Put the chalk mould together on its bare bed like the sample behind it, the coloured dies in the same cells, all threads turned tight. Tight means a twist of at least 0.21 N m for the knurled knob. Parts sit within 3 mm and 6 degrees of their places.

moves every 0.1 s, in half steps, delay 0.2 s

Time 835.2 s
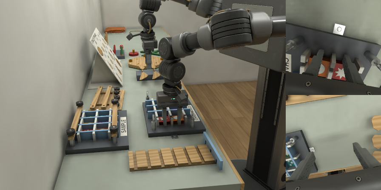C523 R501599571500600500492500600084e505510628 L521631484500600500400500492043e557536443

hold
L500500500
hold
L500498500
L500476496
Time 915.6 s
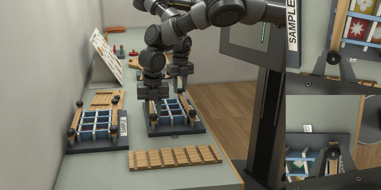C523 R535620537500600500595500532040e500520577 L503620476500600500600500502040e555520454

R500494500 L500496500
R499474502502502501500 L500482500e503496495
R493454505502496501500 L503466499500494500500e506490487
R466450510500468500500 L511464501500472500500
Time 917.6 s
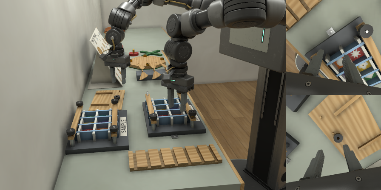C523 R463615554500600500406500534043e498519599 L527612478500600500416500554043e563519435

L537500502500390500500e509496487
L537500502500388500500e507498490
L534500503501390498500e507498490
L528504502501396498500e505494494
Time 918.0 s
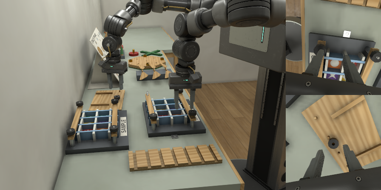C523 R462620555500600500405500531043e496526599 L534612479499600500402499481043e565519432

L524510501501404498500e504502493
L519524503500436500500
L514534503
L509528500500494500500
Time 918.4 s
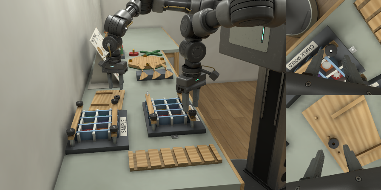C523 R462620555500600500405500532043e496525599 L538614479500600500431500427043e565519431

L503512499
hold
hold
R501518503500508500500
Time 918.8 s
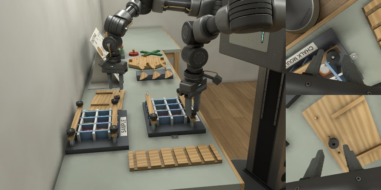C523 R462620555500600500405500532043e496525599 L540618479500600500433500426043e565522430

R499536502500516500500
R499548502500516500500
R497544501499512502500
R500542500
R500536500
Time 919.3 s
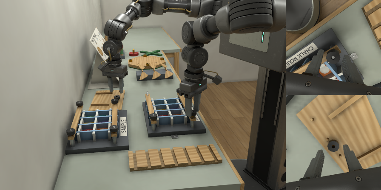C523 R462627555500600500408500540043e496531599 L539618479500600500433500426043e565522430

R503522499
hold
R500500500500500500500
R500498500500500500474
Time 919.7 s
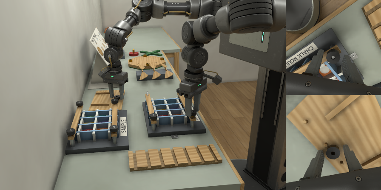C523 R462633555500600500409500541043e495535598 L539618479500600500433500426043e565522430

hold
hold
hold
hold
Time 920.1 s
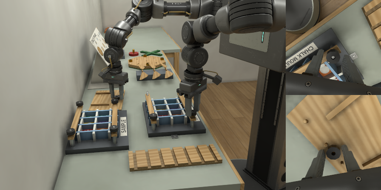C523 R462633555500600500409500541029e495534598 L539618479500600500433500426043e565522430

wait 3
R500474500
R500448500
R504420495
R514414494501496498500
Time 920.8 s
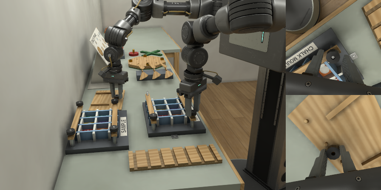C523 R462629555499600500409500541028e496531599 L539618479500600500433500426043e565522430

R523428489501480498500
R530452484500460500500
R538472476500440500500
R545480473500430500500
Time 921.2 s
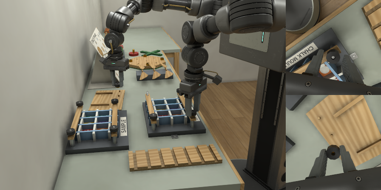C523 R466615553500600500404500529028e497522601 L540618479500600500433500426043e565522430

R553488468500424500500e507470486
R561494467500424500500
R563496466501424498500
R561498467501424498500
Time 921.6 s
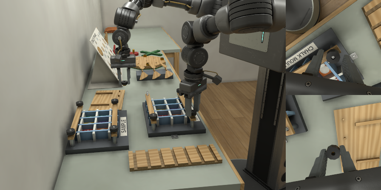C523 R476612547499600499402499479028e498516599 L540618479500600500433500426043e565522430

R559500466500424500500
R557500466500426500500
R557498466500426500500
R556500467501426498500
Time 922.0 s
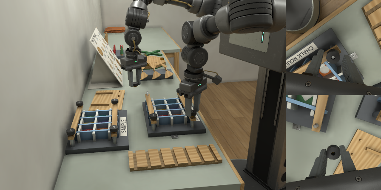C523 R488612540500600500426500433028e499513594 L539618479500600500433500426043e565522430

R549504473500438500500
R537510478500452500500e504494473
R521508488498474499500e503496484
hold
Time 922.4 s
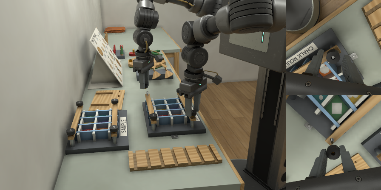C523 R497613535500600500461500408028e500511588 L540618479500600500433500426043e565522430

R502500501
R500500500500500500500
hold
R500502500 L502502501500504500500
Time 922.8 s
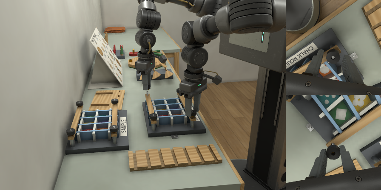C523 R498613534500600499466499406028e501511587 L539618479500600500433500426043e565522430

R500506500 L502504501500508500500
R500510500 L502504501500510500474
R500512500
R500512500
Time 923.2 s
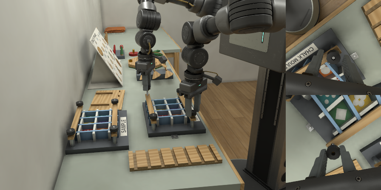C523 R498614534500600500466500406028e500512587 L540618479500600500430500429039e565523430

R500512500
R500512500
R500512500
R500512500
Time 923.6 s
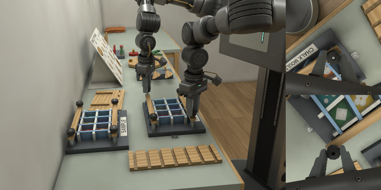C523 R498617534500600500466500406028e500514586 L540618479500600500429500429029e565523430

R500510500
R500508500
hold
hold
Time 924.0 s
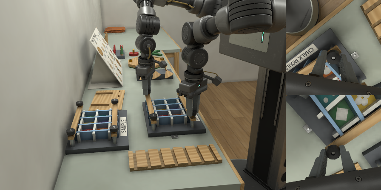C523 R498619534500600500466500406028e500515586 L540618479500600500429500429029e565523430

R500502500500548500500 L502500501500544500500
R500502500500596500500 L502502501500588500500e499486506
R500502500500624500500 L502502501500614500500
R500502500500628500500 L502502501500618500500
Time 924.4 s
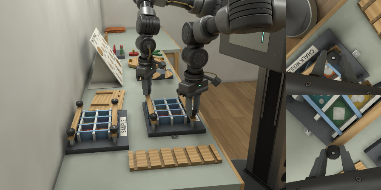C523 R498619534500600500440500420028e499517587 L540618479500600500413500451029e565522431

R498502499500630500500 L500502500500618500500
R498502499500622500500e496518507 L500500500500612500500e498480513
R498502499500596500500 L500500500500588500500
R498502499500566500500 L500500500500562500500
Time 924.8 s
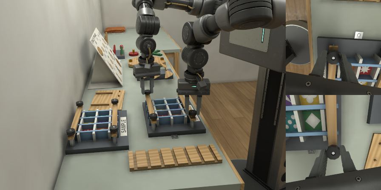C523 R498619534500600500400500493028e498521588 L540619479500600500404500527029e565519432

R498502499500548500500 L500500500500542500500
R498502499500544500500 L500500500500538500500
R498502499500544500500 L500500500500538500500
R496502498500548500500 L500500500500544500500
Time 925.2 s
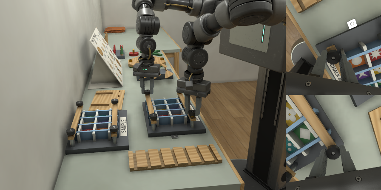C523 R499619534500600500405500532028e497523589 L540619479500600500420500560029e565517433

R496502498500574500500 L500500500500568500500
R496502498500606500500e497514505 L500500500500596500500e499484511
R496502500499624502500 L500502500500612500500
R496502500499626502500e499504502 L500502500500616500500
